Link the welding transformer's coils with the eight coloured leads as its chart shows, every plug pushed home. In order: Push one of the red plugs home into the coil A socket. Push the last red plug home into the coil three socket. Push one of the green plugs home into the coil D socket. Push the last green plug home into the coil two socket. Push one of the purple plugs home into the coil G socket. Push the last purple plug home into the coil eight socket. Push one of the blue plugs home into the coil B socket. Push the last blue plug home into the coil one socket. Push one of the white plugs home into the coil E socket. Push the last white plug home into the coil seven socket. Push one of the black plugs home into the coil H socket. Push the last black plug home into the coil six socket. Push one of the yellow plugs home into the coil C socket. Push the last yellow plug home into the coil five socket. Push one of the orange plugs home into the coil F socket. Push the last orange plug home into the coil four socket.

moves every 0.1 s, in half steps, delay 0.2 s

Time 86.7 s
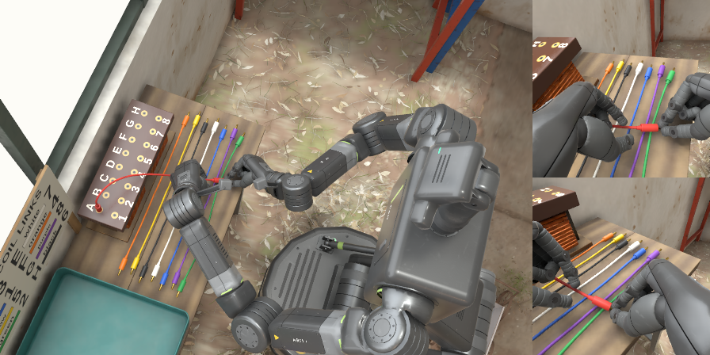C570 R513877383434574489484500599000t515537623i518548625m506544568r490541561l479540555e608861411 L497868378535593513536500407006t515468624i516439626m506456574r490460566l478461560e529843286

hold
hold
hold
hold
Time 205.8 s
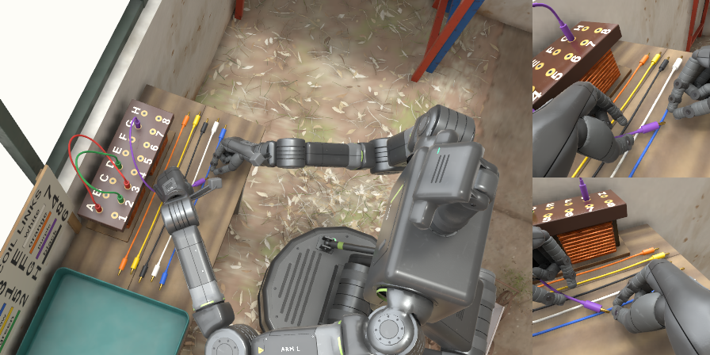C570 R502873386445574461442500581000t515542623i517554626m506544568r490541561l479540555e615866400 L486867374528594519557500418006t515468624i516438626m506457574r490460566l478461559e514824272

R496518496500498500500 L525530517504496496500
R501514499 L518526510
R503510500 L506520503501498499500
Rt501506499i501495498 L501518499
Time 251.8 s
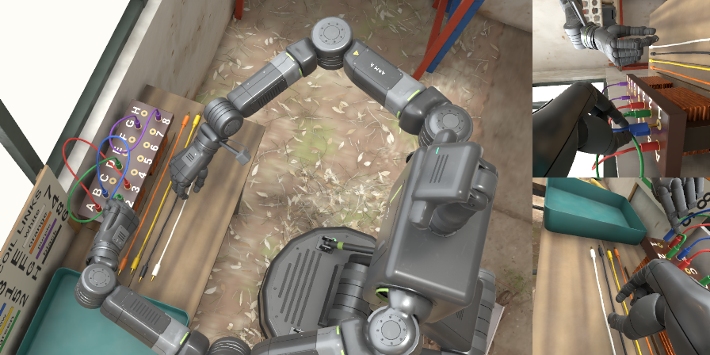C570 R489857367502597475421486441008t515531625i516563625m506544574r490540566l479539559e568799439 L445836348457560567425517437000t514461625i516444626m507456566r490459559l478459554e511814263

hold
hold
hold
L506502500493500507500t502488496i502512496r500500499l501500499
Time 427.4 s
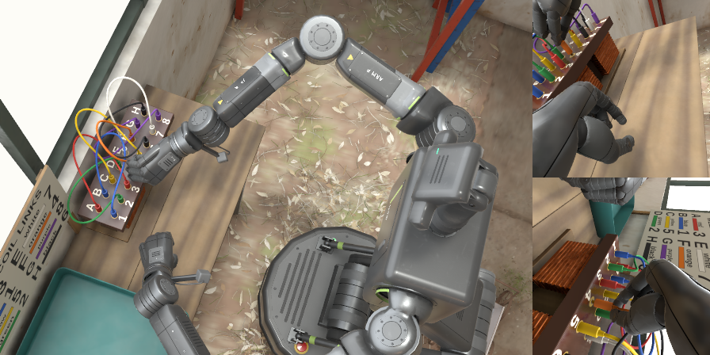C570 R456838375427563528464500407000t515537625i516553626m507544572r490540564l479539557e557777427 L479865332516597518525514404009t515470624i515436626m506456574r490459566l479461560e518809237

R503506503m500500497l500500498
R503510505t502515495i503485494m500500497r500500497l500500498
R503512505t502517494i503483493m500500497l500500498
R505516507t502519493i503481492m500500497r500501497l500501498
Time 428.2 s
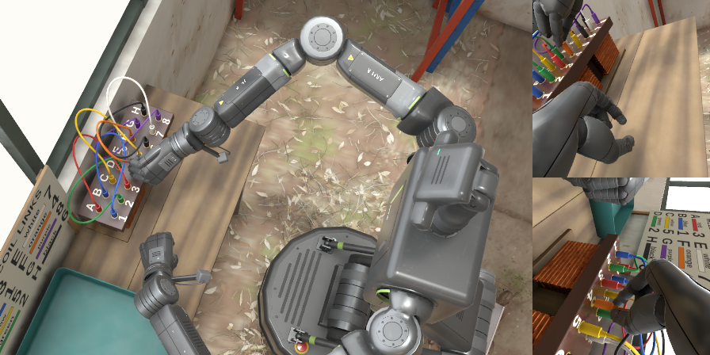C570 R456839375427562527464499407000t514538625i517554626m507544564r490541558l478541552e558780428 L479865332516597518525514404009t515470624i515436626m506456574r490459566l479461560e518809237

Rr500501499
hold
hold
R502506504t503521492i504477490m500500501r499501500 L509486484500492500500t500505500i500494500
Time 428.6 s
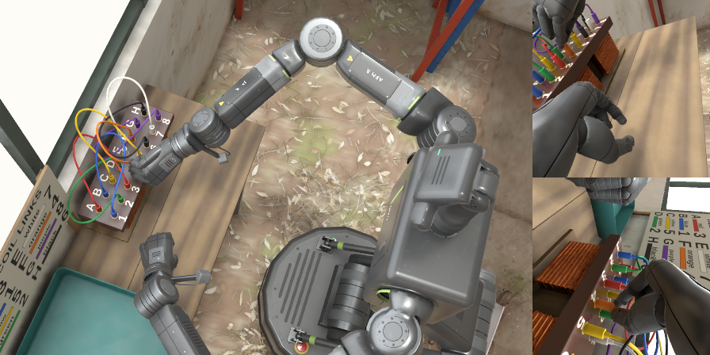C570 R456840375426562527465499406000t514538624i516553626m507545563r490542556l478542551e558781428 L479865332516597518525514404009t515470624i515436626m506456574r490459566l479461560e518809237

R501496501t502511496i502488495m500499504r500499502l501499503 L518476468500484500500t500511500i500489500
R503494500t502499499i500503499m500499506r500499506l501497505 L527464452500478500500t500511500i499489500
R506492500t501500500i500502499m500498508l501498507 L533462449500476500500
R522480493t500495500i499507499m500500507r500499503 L530466452500478500500i500497500
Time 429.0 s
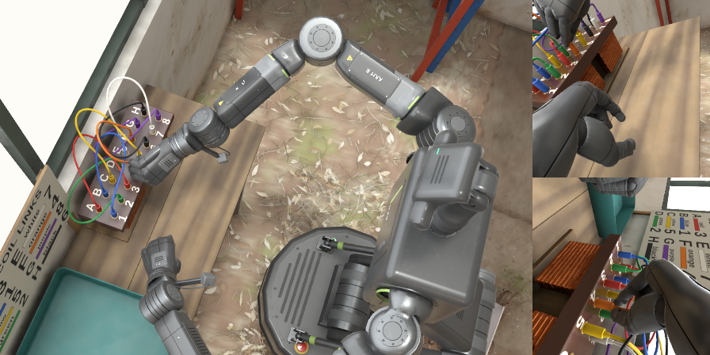C570 R456840375427563528464499407000t515537624i516555626m507544566r490541559l479540554e557779427 L481862327515597520533514407022t515478624i515427626m506456574r490459566l479461560e521805230

R542464486t500497500i499505499r500500502l500500504e515478516 L524474465501484499500
R567450485497504497500t500492500i499509500m500500502r500500502l500500502 L515484481501492499500
R582450490491508492500t500489500i499511500m499500501r500500502
R580476510484512485500t500486500i499514500r500500502
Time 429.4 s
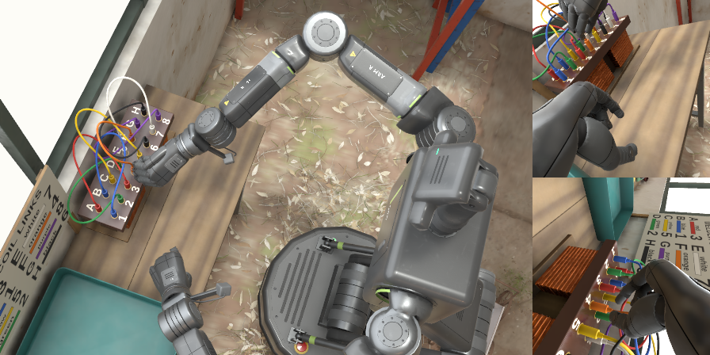C570 R463834373428563528463499407005t515533624i515562625m507544573r490541563l479539559e561776431 L485857319513597522544514411027t515481624i515424626m506456574r490459566l479461560e527801221

R567504530476516479500i500510500r500500502 Li500501499
R558524546473520476500
R556526548470520476500 Li500501500
R556528548470520476500
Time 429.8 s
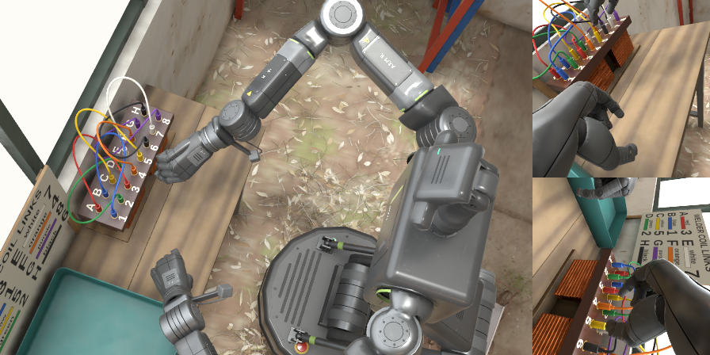C570 R477834377439575525454492412025t515519624i515575625m506543574r490540566l479539560e569774440 L486857319513597522544514411026t515481624i515425625m506456574r490459566l479461560e527801221

R556528548470520476500
R556530548472522475500
R556530548470522473500e547500531
R554528548472520475500e547494529 Le499498501
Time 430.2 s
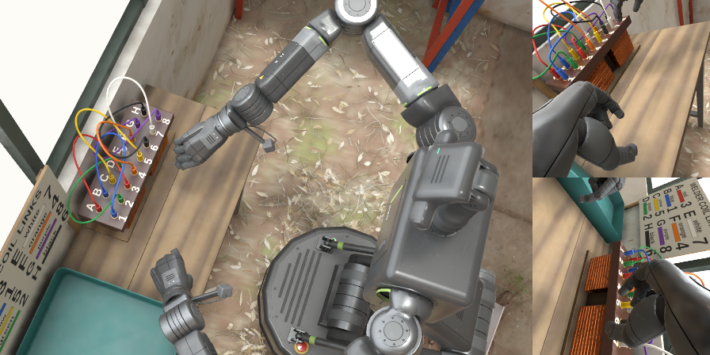C570 R488840386455588516440484422026t515519624i515575625m506543574r490540566l479539560e579777448 L486857319513597522544514411026t515482624i515425626m506456574r490459566l479461560e527801221

R554528548472520475500e547498526
R554526548472520477500e548502524
R556532548470520476500 L503500500
R554528548470520476500
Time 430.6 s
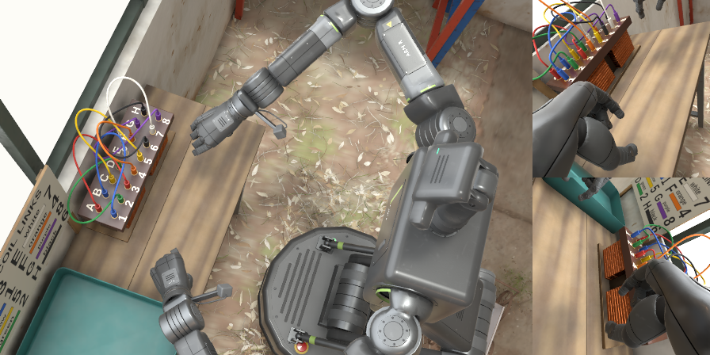C570 R499847395473596503427481435026t515519624i515575625m506543574r490540566l479539560e589777453 L486857319513597522544514411026t515482624i515425626m506456574r490459566l479461560e527801221

R555528547472520475500
R555530547473520476500
R552528544475518477500
R542522537479516481500
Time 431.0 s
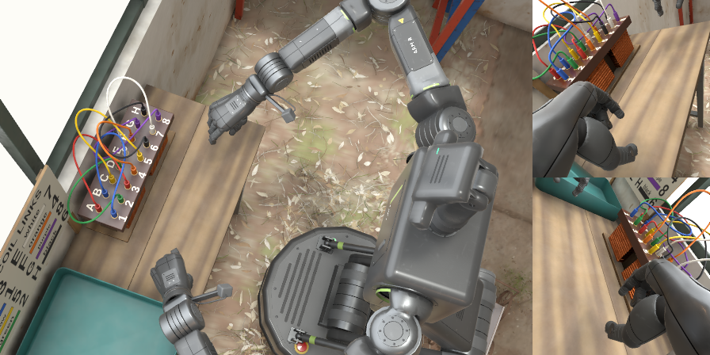C570 R510853404488598487416482449026t515519624i515575625m506543574r490540566l479539560e600781458 L486857319513597522544514411026t515482624i515425626m506456574r490459566l479461560e527801221

R531516528484512485500
R519508515491506492500
hold
hold
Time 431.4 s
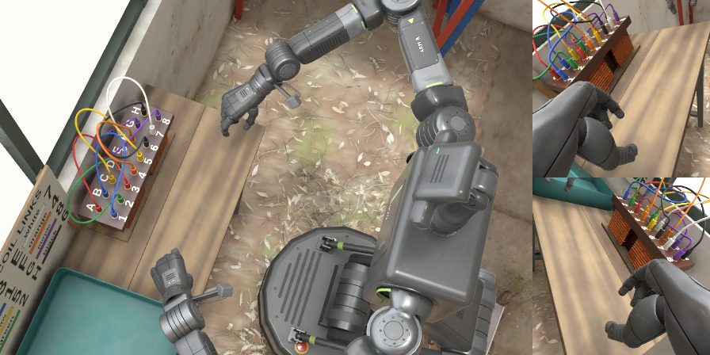C570 R517856409496597476410486459026t515519624i515575625m506543574r490540566l479539560e607785460 L486857320513597522544514411026t515482624i515425626m506456574r490459566l479461560e527801221

R501498499500500500500
hold
hold
hold
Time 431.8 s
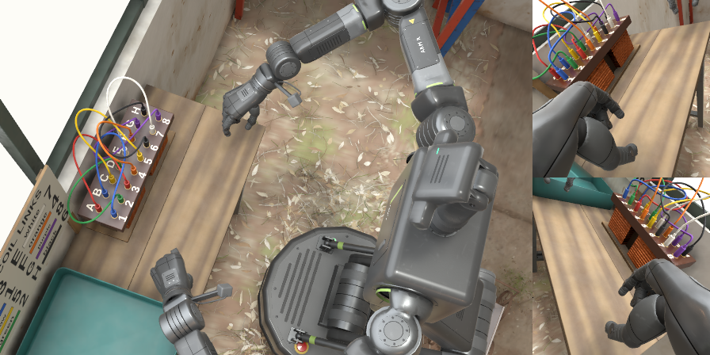C570 R517857409496597476410486459026t515519624i515575625m506543574r490540566l479539560e607786460 L486857319513597522544514411026t515482624i515425626m506456574r490459566l479461560e527801221

R501498499 L501498499
hold
hold
R501498499
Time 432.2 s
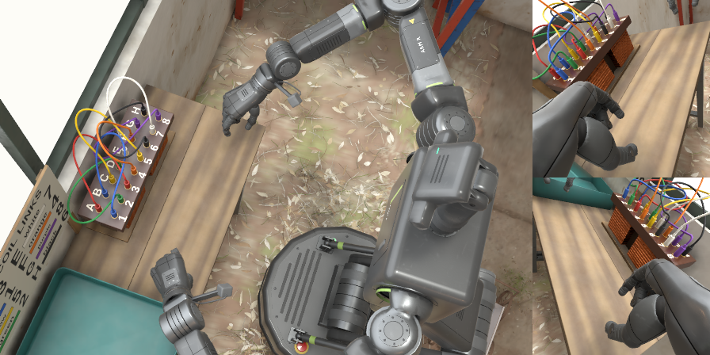C570 R517857409496597476410486459026t515519624i515575625m506543574r490540566l479539560e607786460 L486857319513597522544514411026t515482624i515425626m506456574r490459566l479461560e527801221

hold
hold
hold
hold
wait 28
done
